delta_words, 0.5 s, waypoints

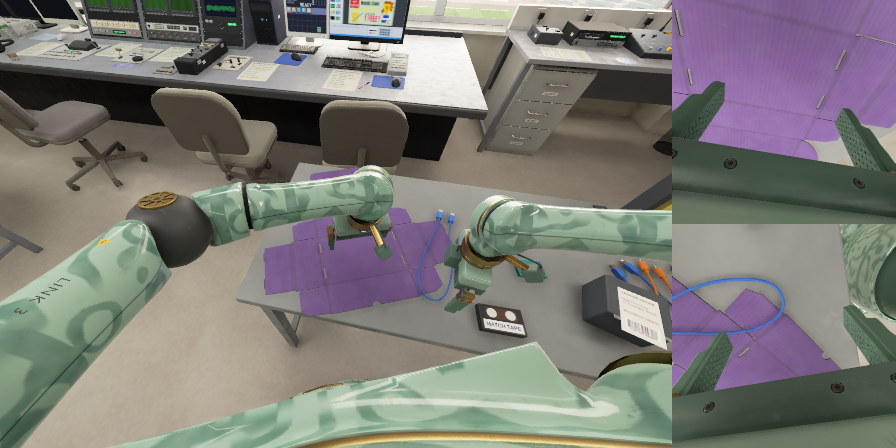R 257 497 218, 0 100 -1, -32 -1 -95, 110. L 48 494 323, -4 98 17, -98 -1 -18, 110. Base. Head -11 53. Camera 625, 0 80 61, 100 0 0

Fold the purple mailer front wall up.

R right 6 down 34 away 2 tipright 1 close 42 L right 5 down 41 away 2 tipaway 0 B500500500
